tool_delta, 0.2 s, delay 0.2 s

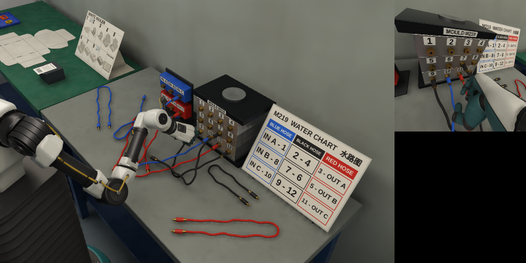R -39 1039 1213, 0 92 39, 100 0 0, 10, tips 18 29 107, 18 65 108, 6 43 74, -10 40 66, -21 39 59. Base. Camera 2010, 1 64 77, 100 -1 0

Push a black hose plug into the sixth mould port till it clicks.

R487467501513494470500t500500500i500500499m500500500r500501500l500500500 B500500500
